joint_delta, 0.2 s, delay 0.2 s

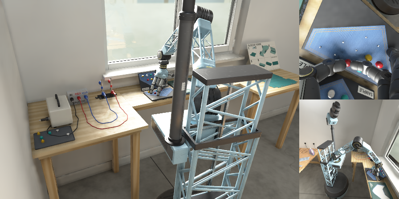R joints 21 43 23 98 -18 45 -120, 742 -45 25, -3 5 -100, -64 77 6, 7, tips 0 -18 158, 30 97 175, 0 12 161, -30 97 175. Torso joints 478. Base. Camera -785 579 773, 84 -29 -46, -31 -95 3

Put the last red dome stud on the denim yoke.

R487496488512487480518499t500499500i500500500m500501500r500500499 B500500500
